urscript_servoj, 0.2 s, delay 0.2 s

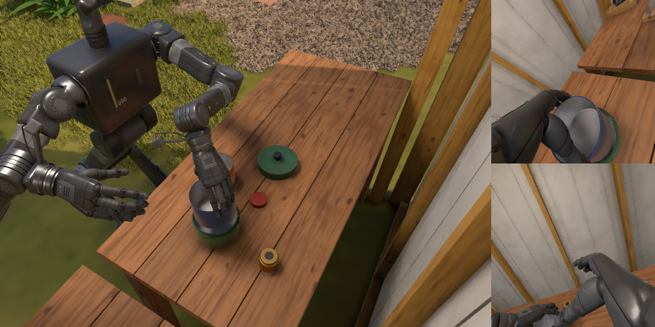R joints 25 68 14 113 -94 57 -119, 474 -343 1238, 43 78 -46, 90 -37 22, 96, tips 15 -12 123, 21 106 124, 4 106 125, -13 107 122, -28 104 102. L joints 81 -5 -68 75 48 -82 43, 516 -164 1032, 0 0 -100, -87 50 0, 96, tips 13 22 118, 22 -113 121, 5 -112 122, -12 -109 121, -28 -103 103. Torso joints 308. Base. Camera 932 -595 1792, -38 56 -73, 84 54 -3
servoj([0.4407, 1.1935, 0.2498, 1.9796, -1.6435, 0.9897, -2.0719]) # right
rq_move(0) # right
set_thumb([0.015, -0.012, 0.123]) # right
set_index([0.021, 0.106, 0.124]) # right
set_middle([0.004, 0.106, 0.125]) # right
set_ring([-0.013, 0.107, 0.122]) # right
set_little([-0.028, 0.104, 0.102]) # right
servoj([1.4151, -0.0804, -1.1828, 1.3173, 0.8318, -1.4259, 0.7430]) # left
rq_move(0) # left
set_thumb([0.013, 0.022, 0.118]) # left
set_index([0.022, -0.113, 0.121]) # left
set_middle([0.005, -0.112, 0.122]) # left
set_ring([-0.012, -0.109, 0.121]) # left
set_little([-0.028, -0.103, 0.103]) # left
set_torso([0.308])
set_base([0.000, 0.000, 0.0000])

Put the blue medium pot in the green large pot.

servoj([0.4365, 1.1912, 0.2526, 1.9800, -1.6444, 0.9894, -2.0738]) # right
servoj([1.4129, -0.0787, -1.1820, 1.3193, 0.8296, -1.4253, 0.7452]) # left
set_thumb([0.013, -0.012, 0.125]) # left
set_index([0.019, -0.085, 0.128]) # left
set_middle([0.005, -0.101, 0.124]) # left
set_ring([-0.010, -0.098, 0.124]) # left
set_little([-0.028, -0.104, 0.103]) # left
set_base([0.000, 0.000, 0.0001])
